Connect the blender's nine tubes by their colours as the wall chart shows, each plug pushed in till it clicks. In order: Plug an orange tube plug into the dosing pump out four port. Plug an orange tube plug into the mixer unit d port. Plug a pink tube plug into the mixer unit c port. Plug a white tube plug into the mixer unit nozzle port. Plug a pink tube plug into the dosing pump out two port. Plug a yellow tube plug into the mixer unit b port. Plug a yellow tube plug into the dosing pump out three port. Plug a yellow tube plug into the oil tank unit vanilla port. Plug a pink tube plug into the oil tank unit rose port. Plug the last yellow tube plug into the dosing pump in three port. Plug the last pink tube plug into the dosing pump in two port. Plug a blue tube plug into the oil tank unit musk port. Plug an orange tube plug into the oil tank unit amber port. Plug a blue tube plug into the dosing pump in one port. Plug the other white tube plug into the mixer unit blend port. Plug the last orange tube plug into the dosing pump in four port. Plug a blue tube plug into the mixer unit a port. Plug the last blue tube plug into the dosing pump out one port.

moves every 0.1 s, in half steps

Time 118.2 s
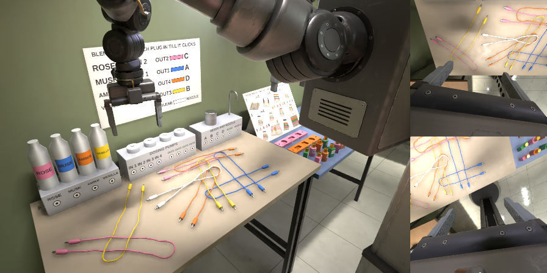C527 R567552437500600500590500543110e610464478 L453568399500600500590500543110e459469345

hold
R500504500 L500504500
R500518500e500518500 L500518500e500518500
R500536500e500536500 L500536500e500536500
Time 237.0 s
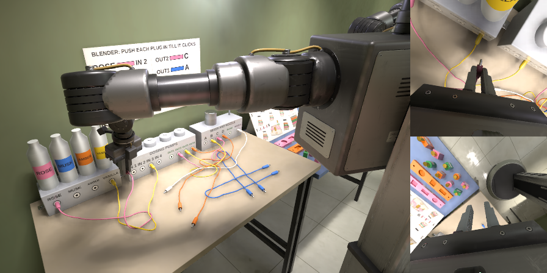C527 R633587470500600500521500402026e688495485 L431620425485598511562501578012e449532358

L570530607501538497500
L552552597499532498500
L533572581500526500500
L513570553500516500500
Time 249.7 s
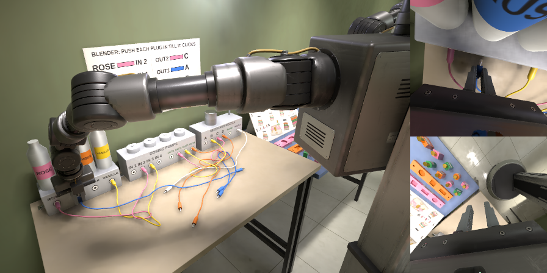C527 R633587470500600500521500402026e688495485 L392637407484597520578500563011e448536364

L490500511
L488500514498500501500
L486500515
L486498520
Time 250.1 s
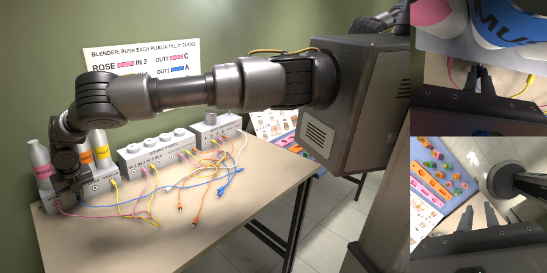C527 R633587470500600500521500402026e688495485 L390637409484597519578500563011e447537368

L485500521
L485500521
L485500518
L487500517
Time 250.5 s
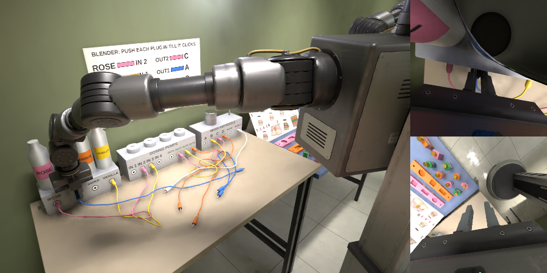C527 R634587469500600500521500402026e688495485 L388637411485597518578500563011e447538372

hold
hold
hold
L495500508504500502514
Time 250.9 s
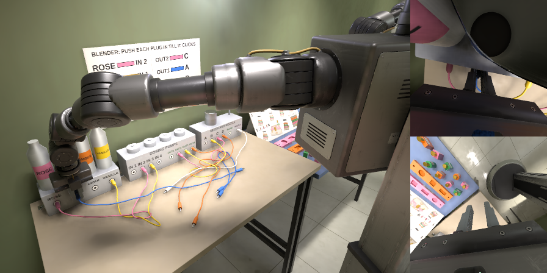C527 R634587469500600500521500402026e688495485 L388637411485597518578500563011e447538372

L501500502
L502500499
L503494493
L513468487
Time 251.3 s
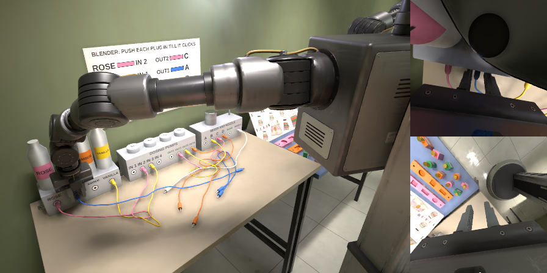C527 R633587470500600500521500402026e688495485 L388637411484597520578500562025e447538370

L527444479
L557432463
L588434452500504500500e529488370
L609448448500524500500e541494367
